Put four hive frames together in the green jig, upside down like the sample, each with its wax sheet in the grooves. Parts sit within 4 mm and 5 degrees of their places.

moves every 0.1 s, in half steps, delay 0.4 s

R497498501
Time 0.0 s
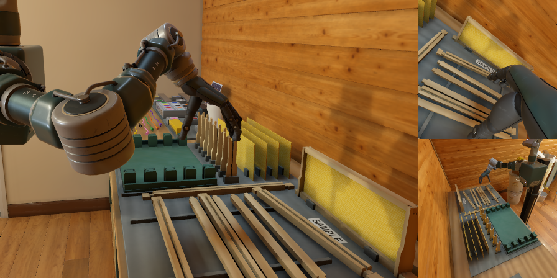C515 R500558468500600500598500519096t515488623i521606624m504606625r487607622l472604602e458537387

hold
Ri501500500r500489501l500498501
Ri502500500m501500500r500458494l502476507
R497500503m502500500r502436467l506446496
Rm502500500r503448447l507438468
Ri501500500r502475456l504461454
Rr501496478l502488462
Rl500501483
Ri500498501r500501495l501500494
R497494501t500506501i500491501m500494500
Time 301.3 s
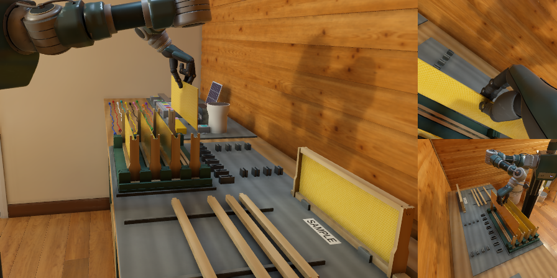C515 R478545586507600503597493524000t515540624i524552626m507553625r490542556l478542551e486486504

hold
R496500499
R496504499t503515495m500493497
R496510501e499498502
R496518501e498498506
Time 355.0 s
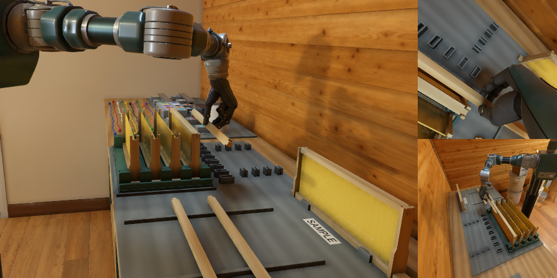C515 R503567534454588487584548526007t514534624i524556626m506556625r490542556l478542551e476503455

R531546409499498502500
R527550410500498500500
R524554411500498500500
R522554412501498503500e487512487
R522554412501498503500e494514494
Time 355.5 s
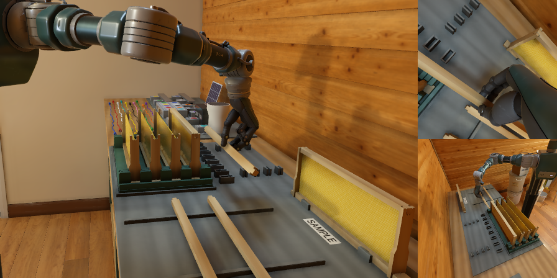C515 R515577509452587486582550528007t514534624i524556626m506556625r490542556l478542551e468504444

R522556412e500514500
R521556414500498500500e501520503
R519550428500498500500
R514544444
R507534466
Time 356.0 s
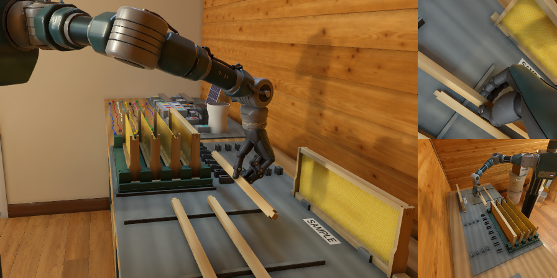C515 R522591485450586486580551530007t514534624i524556626m506556625r490542556l478542551e464505439

R502524488
R498512499
hold
hold
hold
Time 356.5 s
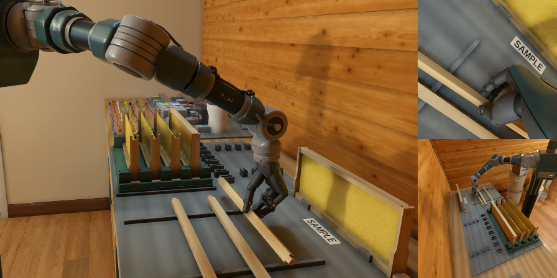C515 R527605467450585486580552531007t514534624i524556626m506556625r490542556l478542551e465510440

hold
R497498503499498502500t503518494i498490497m500492496r500501500
hold
R497496503500500500500
hold
hold
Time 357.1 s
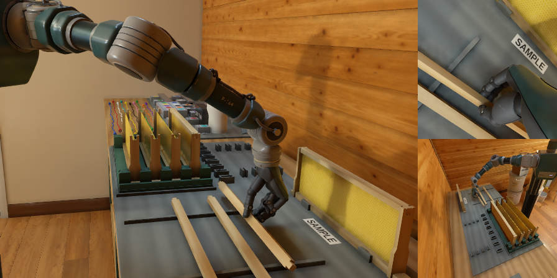C515 R527607467450586486580552531007t514534624i524556626m506556625r490542556l478542551e465510441

hold
R497502501500502500500
R497504501500504500500
R497504501500506500500
R497504501500506500500
R497506501500506500500
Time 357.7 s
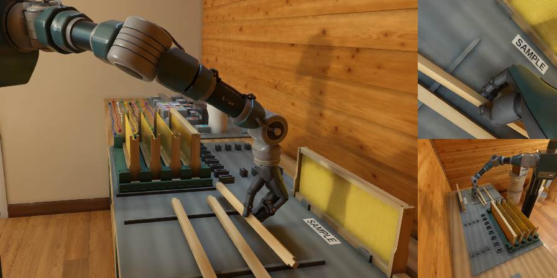C515 R527606467450585485580552531007t514534624i524556626m507556625r490543556l478542551e465510441

R499506502498506499500
R500506500
R497504501500504500500
Rt504518494
hold
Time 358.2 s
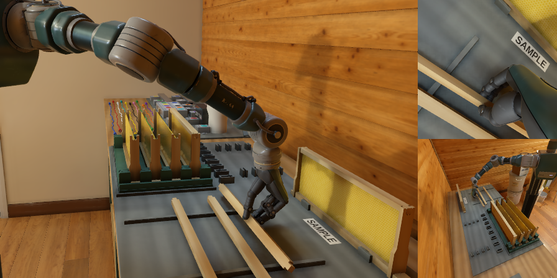C515 R527608467449585488581552527007t514534624i524556626m507556625r490543556l478542551e466510442

hold
Rt502509497i499495498m499496498
Rt499500500i500499500m500499500
Rt500499500i500501500m500501500
Rt500499500i500502500m500502500
Rt500499500i500503500m500503500
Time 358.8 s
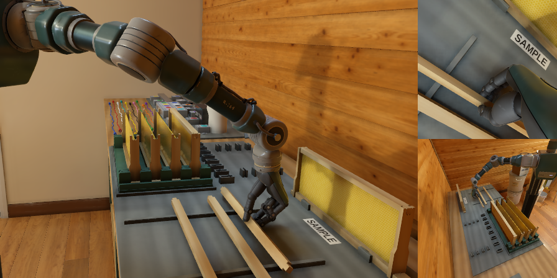C515 R528609467449585489582552525007t515534624i524556626m507555625r490543556l478542551e466511442

Rt500498500i500503500m500503500
Rt500495499i499508499m500506500r500498503l501498502
Rt501497499i499506499r500497504l501498503
Rt501500500m500504500r500498506l500498506
R497498501i500501500l500499505
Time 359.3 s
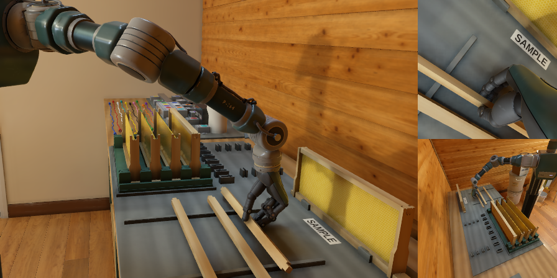C515 R527609467449585489582552525012t514531625i525558626m506558625r490543556l478542551e466511442

R499498502r500500503
R503498503r500500502
R507496504r500500502l501500502
R509496505r500500502
R511496506r500500502
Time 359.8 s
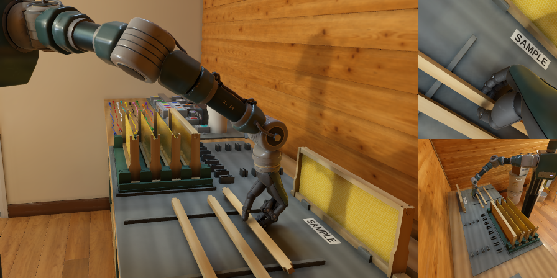C515 R528609467449585489582552525020t515529624i524565625m506564625r490540562l478539557e467511442

R511494506
R507490504501500492500
R503486503504500480500
R498484499505500478500
R496488499504500487500
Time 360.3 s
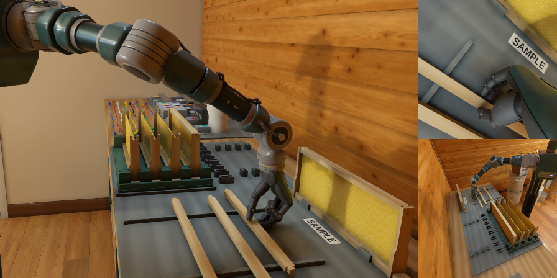C515 R531609468449585489582552525020t515529625i524564625m506564625r490540565l479539559e468511445

R497496501
hold
hold
hold
R496488501t500497500i500502500m500503500
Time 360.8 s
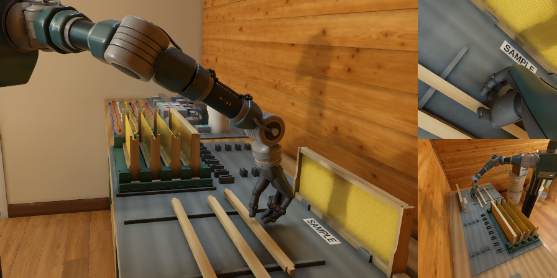C515 R532607468460591491587541526020t515529625i524564625m506564625r490540566l479539559e464510440

R494478500t500492500i500508500m500508500
R493478502501500496500t500487500i500513500m500513500
R491482503501502490500
R488488505504502482500i500506500
R482492505504502476500
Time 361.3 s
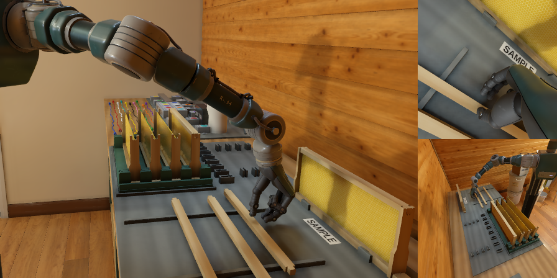C515 R533606469460591492587541527022t515528625i524565625m506565625r490540566l479539559e464510440

R479494506505502470500e462494467
R477494507507502466500e457500465
R476494509507500466500e454510466
R479498508505500470500
R486502506505500478500
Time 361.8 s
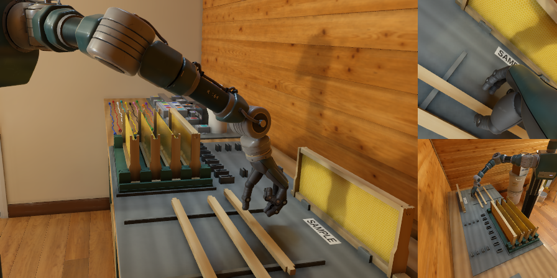C515 R530602469473596494593527526046t515516625i524577625m506577625r490540566l479539559e458507434

R490508505502500486500
R494516506
R496520505
R497512503500500500500
hold
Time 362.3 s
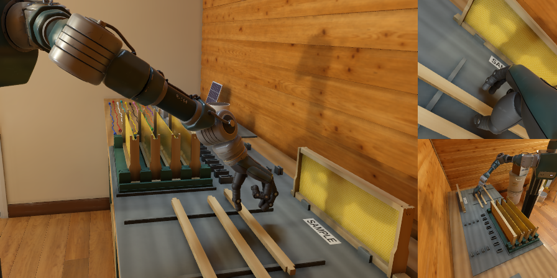C515 R526602471498600500596502527046t515516625i524577625m506577625r490540566l479539559e445510425

R497500501
hold
R499504502t500504500i500497500m500498500
R502520492t500509500i500491500m500492500
R505536485t500513500i500488500m500488500
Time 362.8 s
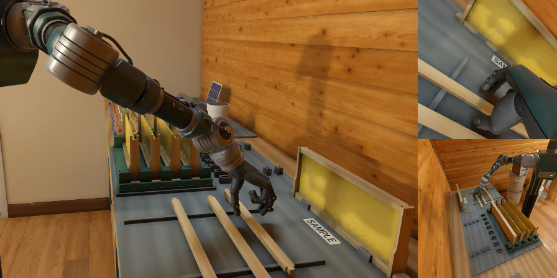C515 R526605472500600500596500527046t515516625i524577625m506577625r490540566l479539559e443514424

R504528489t500512500i500487500m500488500
R499510497t500502500i500499500m500498500
Rt501511497i499494498m500495498r500500499l500500499
Rt502525490i498487495m499488495r500500497l500500498
Rt505538482i497479493m499481492l500500497
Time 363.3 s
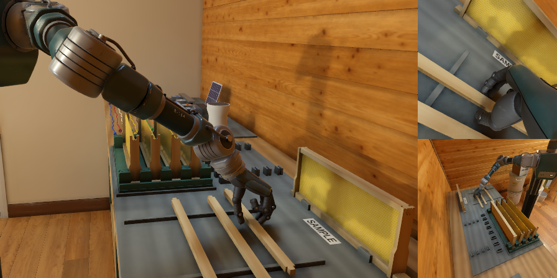C515 R527610469500600500596500527027t515526625i524568626m507568625r490540566l479539559e445516425

Rt505537481i497479492m499482492r500500497
R499488504r500500497l501501497
R498476508i497479492m499482492
R493460521t505535482r500500497l501501498
R489448541t504533483i498480492m498483492r500500497l500500498
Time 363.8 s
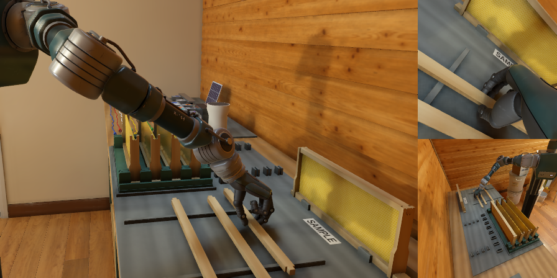C515 R527611469500600500596500527014t515534623i523563625m506563624r490540563l479539557e445516425

R486440565t504531486i499481493m498485493l500500498
R482438582t503528488i499483494m498486494r500501498l500500498
R481438593t503526489i498485494m499487494l500501498e517508512
R480438594t502523490i498486495m499489495r499501498
R480438594t502521492i498488496m500490496r499501499
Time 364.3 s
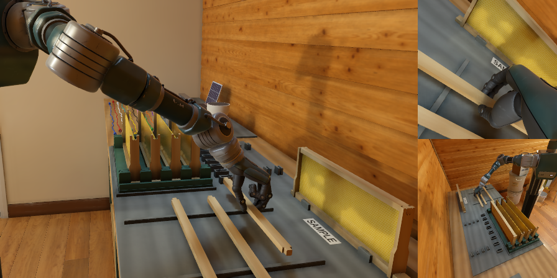C515 R525602475500600500596500527014t515534623i523563625m506563624r490540559l479540554e444513424

R479438592l500501499
R474440593t503522491m499489495r500502499
R470444593t503523491i498487495e545502536
R465450596t503524490e549500539
R461452595t503526489i498485494m500488494e552496546
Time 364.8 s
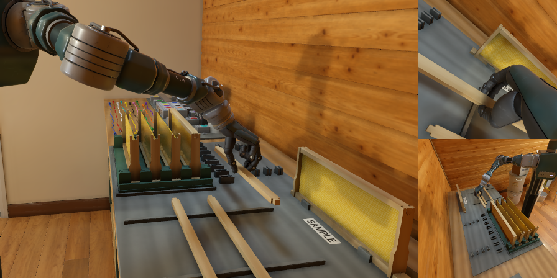C515 R521585499500600500596500527014t515533623i524562625m507563625r490542557l478541551e448513427

R455458595t503528488m500487494e555492551
R449464595t504529487i497484494
R443472593m499486494
R439476592
R433482590
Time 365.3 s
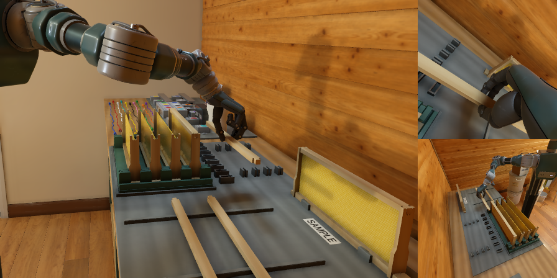C515 R512571523500600500596500527014t515533623i524562625m506563624r490543556l478542551e460512436

R428488588500498500500
R424494585
R421498582t504528488m499487494
R420502579
R418504579e524466621
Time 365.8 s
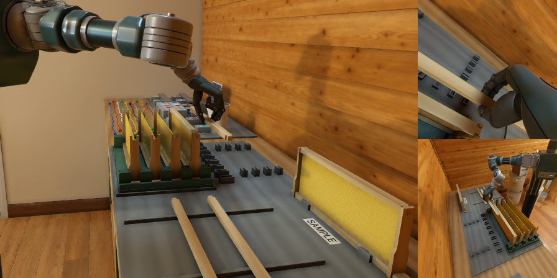C515 R497565548500600499596501527014t515533623i523562625m507562624r490543556l478542551e476506456

R419504577t503527488i498485494e515464624
R421502576e502474625
R431504564502500501500e494484605
R444502549
R466508529
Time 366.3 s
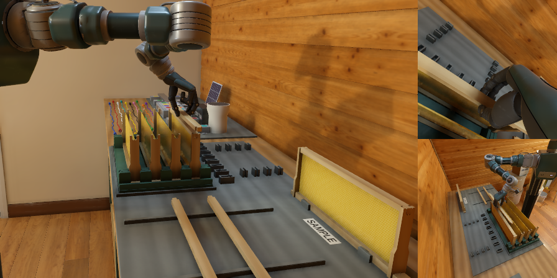C515 R477566569500600499596501527014t515533623i523562625m507562624r490543556l478542551e487498486

R481514513500498500500
R492510504
hold
hold
hold
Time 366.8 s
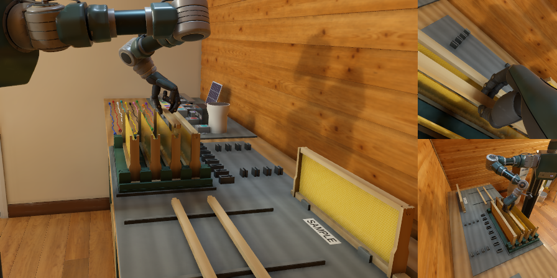C515 R463568583500600499596500527014t515533623i523562625m507562624r490543556l478542551e486493512

R496498499501502498500
R496500499501504496500
R496504499499504496500
R498508499
R498510499501502498500
R496510499
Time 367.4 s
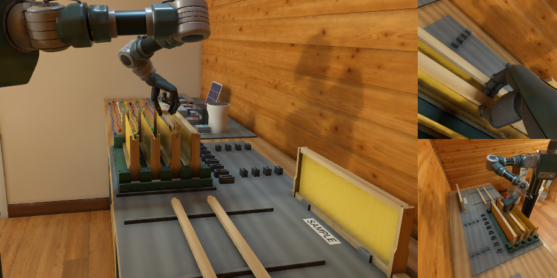C515 R463569583500600500596500527014t515533623i523562625m507562624r490543556l478542551e486494514

R496506499
hold
hold
hold
hold
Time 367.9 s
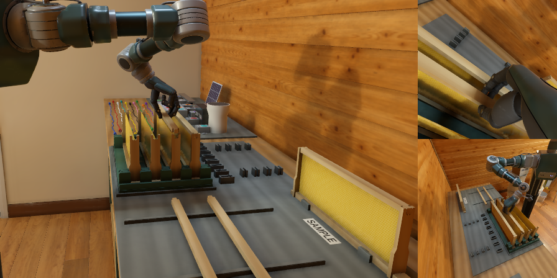C515 R463571583502600500597498525014t515533623i523562625m507562624r490543556l478542551e485495516

R497498497
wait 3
R497502497
R497506497
R496508499499500497500
R498506499
R498506499
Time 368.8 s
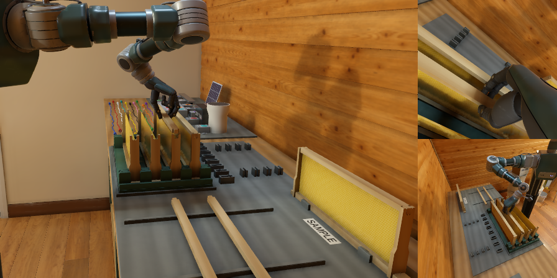C515 R463571583502600500597498525014t515533623i523562625m507562624r490543556l478542551e485495516

R496506499
hold
hold
hold
R498502499
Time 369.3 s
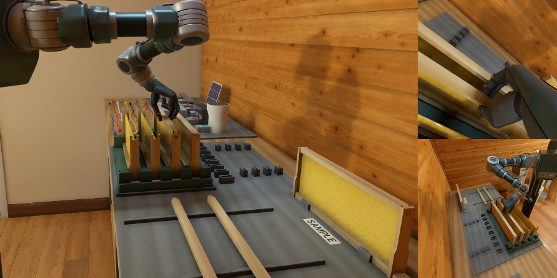C515 R463574583503600499597497525014t515533623i523562625m507562624r490543556l478542551e485496517

R498504499
R496506499
R496504499
hold
hold
Rt502521492i499488496m499490495
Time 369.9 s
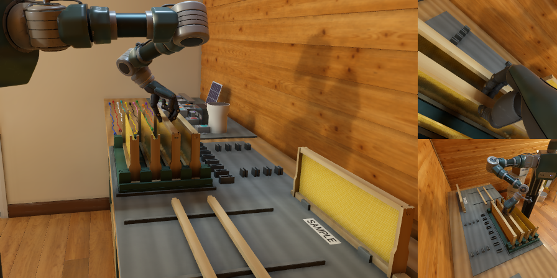C515 R463575583503600499597497525014t515533623i523562625m507562624r490543556l478542551e485496517

R498500499t501507498i500496499m500496499
R498502499t500499500i500501500m500501500
Rt500499500
Rt500499500i499502500m500502500
Rt500498500i500502500m500502500
Rt500494500i500506500m500506500r500499501l500499501
Rt500487500i500512500m500511500r500499502
Rt500488500i500511500m500511500r500498506l501498505
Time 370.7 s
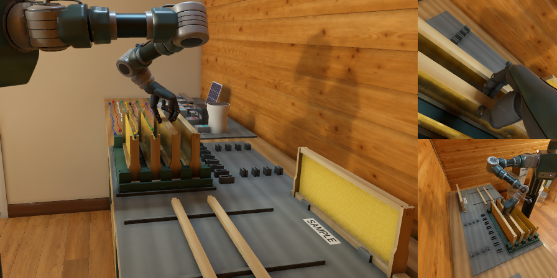C515 R463575583503600499597497525018t515531624i523564625m507564625r490543556l478542551e485497517

Ri501507500r500499504l501499504
Rr500497504l501498504
Rt500498501m500501501r500499505l501498503
Ri500501500
Rl500500502
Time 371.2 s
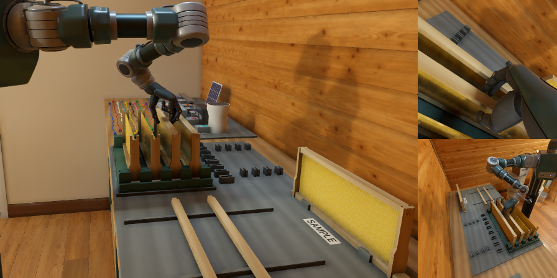C515 R463576583503600499597497525039t515520624i523574625m507574625r490542558l478540552e485497517

hold
Rr500500501
Rl500501501
hold
R496496499
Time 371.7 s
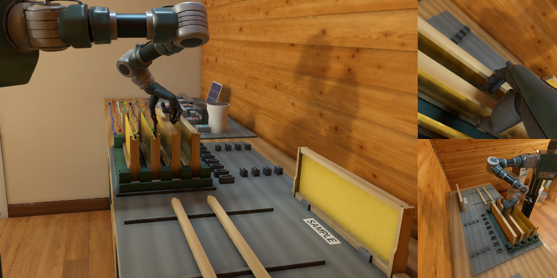C515 R463576583503600499597497525046t515516625i524577625m507577626r490540565l479538558e485497517

R496488499
R496478499
R496462499
R496450499e503478484
R498456499e502478486
R498470499
R498484499
R496494499500500500500
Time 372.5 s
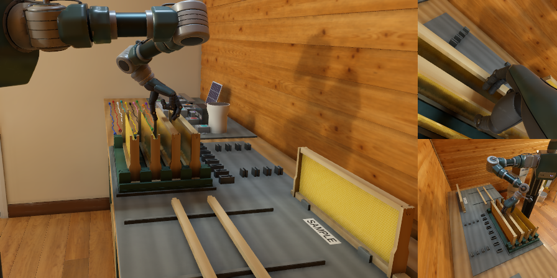C515 R463571583503600499597497525046t515516625i524577625m507577626r490540566l479539559e485495516

hold
hold
B500500499
B499501493
B498501482
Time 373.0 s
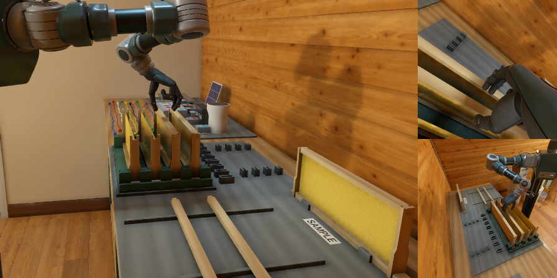C515 R463564583503600499597497525046t515516625i524577625m507577626r490540566l479539559e485492515

B496502468
B495503456
B493504445
B492504436
B491504430
B491504425
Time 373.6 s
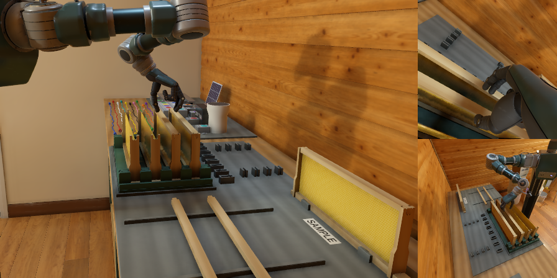C515 R466564578503600499598497521046t515516625i524577625m507577626r490540566l479539559e485492508

R498500499 B491505423
B491505423
B491505426
B491505431
B492504437
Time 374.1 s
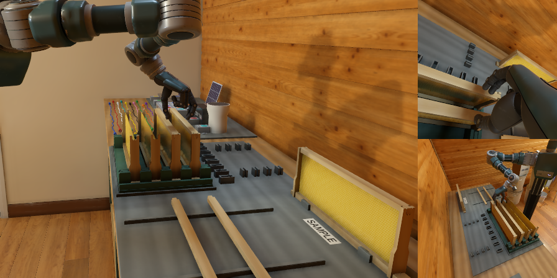C515 R478564547503600498600497497046t515516625i524577625m507577626r490540566l479539559e480492475

B493503446
B495502457
B496502470
R497498501500500500500 B498501483
hold
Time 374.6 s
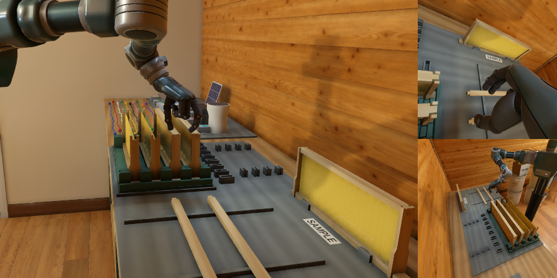C515 R481564510502600498595497470046t515516625i524577625m507577626r490540566l479539559e465492440

hold
R497500501
hold
hold
R496490499
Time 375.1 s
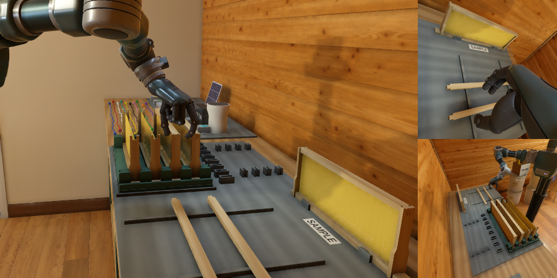C515 R480564496502600498592497461046t515516625i524577625m507577626r490540566l479539559e457492429

R501482498500498500500
R507490490500494500500
R515508480500490500500
R526532464500484500500
R536550453500478500500
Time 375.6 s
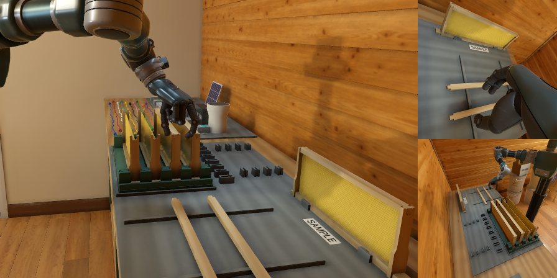C515 R481564497502600498592497461046t515516625i524577625m507577626r490540566l479539559e457492429

R545560445500472500500
R549564440502470501500
R551568439502470501500
R552568437500468500500
R552566435500468500500
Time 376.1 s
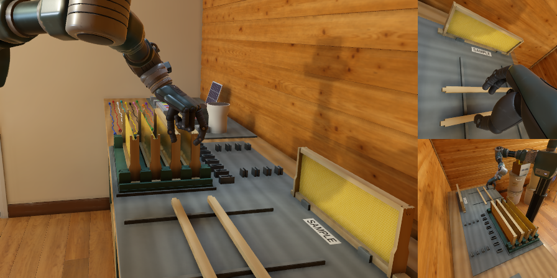C515 R487569490502600498596498472046t515516625i524577625m507577626r490540566l479539559e451495419

R554564436500470500500
R552564437502470501500
R549560440502470501500
R541552450503476499500
R531544464501482498500
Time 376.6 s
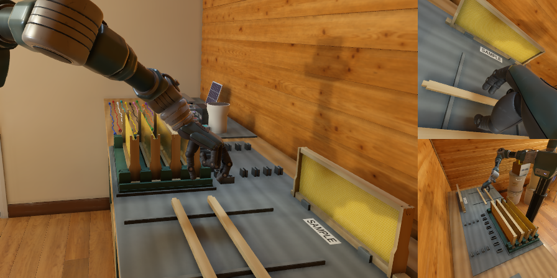C515 R501587473500600499600500501046t515516625i524577625m507577626r490540566l479539559e441502406

R517534480
R504524493500496500500
R498512499
hold
hold
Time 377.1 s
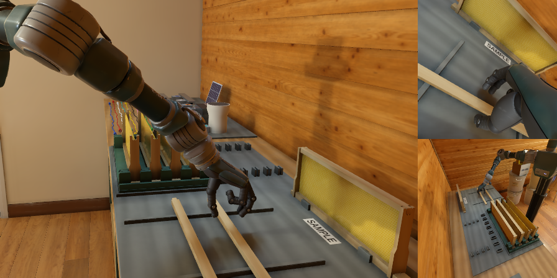C515 R513602459500600500597500524046t515516625i524577625m507577626r490540566l479539559e441504406

hold
R501522492501502498500t500506500i500495500m500494500
R504540482t500512500i500489500m500488500
R502530486t500512500i500489501m500487500
R499508497t500512499i500489500m500489499
Rt500504500i500495500
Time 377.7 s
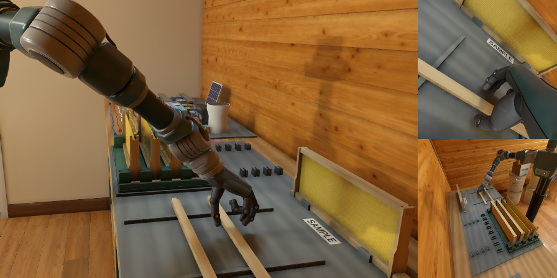C515 R514605458500600500597500526046t515516625i524577625m507577626r490540566l479539559e442505407

R496498501t500504500i500495500
Rt501505498i499496499m499497499
R497496501t502522492i498489496m499490496r500500498l500500498
R497488501t504535484i497483493m499483492r500500497l501500497
R497474501t504533485
